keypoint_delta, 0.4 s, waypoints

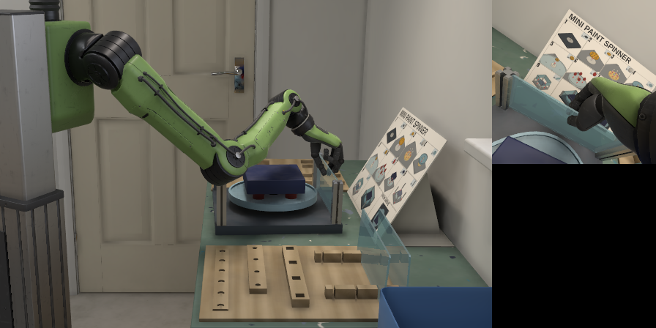R 226 504 1774, 10 99 4, 99 -10 5, 0, tips 15 38 124, 24 52 126, 7 53 125, -10 43 56. Base. Camera 627, 0 27 96, 100 -1 0

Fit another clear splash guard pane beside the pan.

R500500500488501500513499501t500491500i499510500m500509500r500500502 B500500500
